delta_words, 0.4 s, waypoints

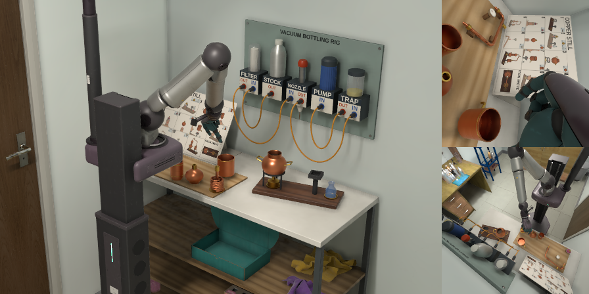R -16 1128 2695, 35 92 20, -52 1 86, 51, tips 15 2 125, 15 91 126, 7 44 74, -10 40 66, -21 39 60. Base. Camera 1354, 0 40 92, 100 -1 0

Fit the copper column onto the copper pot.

R left 147 down 49 away 27 ccw 25 open 1t500500500i500500500m500500500r500500499l500500500 B500500500
